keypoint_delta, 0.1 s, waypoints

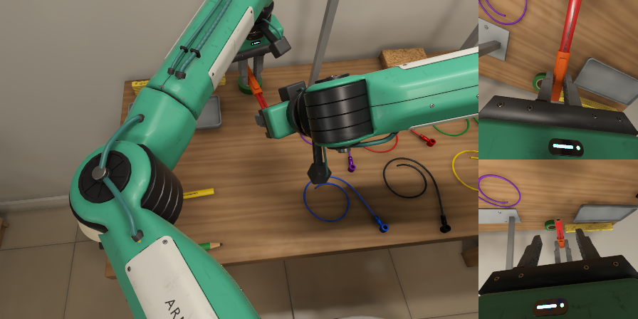R 59 464 360, -25 77 59, -92 0 -39, 59. L 12 494 481, 0 100 0, -94 0 -34, 18. Camera 617, -2 87 49, 100 2 0

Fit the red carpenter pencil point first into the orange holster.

R521488490480500499495500489 L498502500519501504485501490
